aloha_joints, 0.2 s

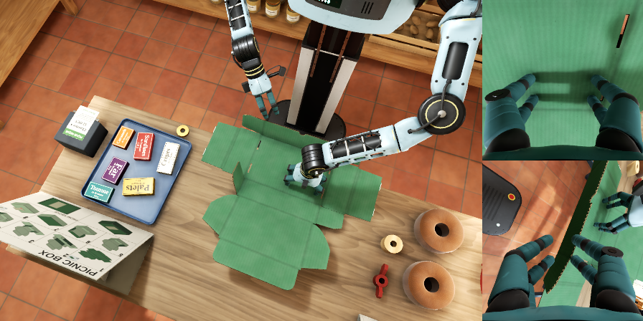R joints -44 33 -13 134 32 -48 -9, 263 -124 949, 37 50 -79, 73 37 57, 26, tips 19 -21 131, 19 21 131, -19 20 131, -19 -21 131. L joints 63 16 -105 72 69 -62 -25, 441 54 876, 0 0 -100, 0 100 0, 80, tips 18 49 131, 19 -48 131, -19 -48 131, -19 49 131. Torso joints 889. Base. Camera 797 9 1960, -31 -15 -94, -35 94 -3
[1.092, 0.273, -1.829, 1.257, 1.208, -1.082, -0.436, 0.72, 0.018, 0.049, 0.131, 0.019, -0.048, 0.131, -0.019, -0.048, 0.131, -0.019, 0.049, 0.131, -0.775, 0.578, -0.222, 2.337, 0.556, -0.833, -0.156, 0.23, 0.019, -0.021, 0.131, 0.019, 0.021, 0.131, -0.019, 0.020, 0.131, -0.019, -0.021, 0.131, 0.889, 0.000, 0.000, 0.000]

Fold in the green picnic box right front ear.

[1.073, 0.260, -1.836, 1.222, 1.205, -1.064, -0.451, 0.70, 0.018, 0.047, 0.132, 0.019, -0.046, 0.131, -0.019, -0.047, 0.131, -0.019, 0.048, 0.131, -0.751, 0.939, -0.224, 2.242, 1.026, -0.608, -0.576, 0.23, 0.019, -0.022, 0.131, 0.019, 0.020, 0.131, -0.019, 0.020, 0.130, -0.019, -0.022, 0.131, 0.888, 0.000, 0.000, 0.000]
